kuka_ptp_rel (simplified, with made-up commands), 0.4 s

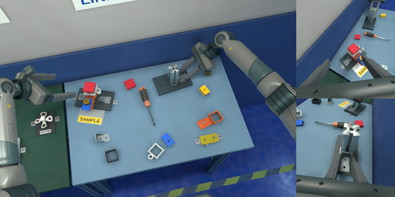R joints 57 13 -48 43 -93 78 -82, 746 -40 32, -7 68 -73, 99 11 0, 33. L joints 50 54 -31 72 -88 80 -52, 722 456 198, 37 -53 -77, -82 -57 0, 108. Torso joints 762. Base. Camera 154 213 1123, 43 -7 -90, -22 -98 -3

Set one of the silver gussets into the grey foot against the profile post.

R: PTP_REL {A1 -0.12, A2 0.09, A3 0.06, A4 0.17, A5 0.12, A6 0.01, A7 0.02}
R: GRIP(48.2)
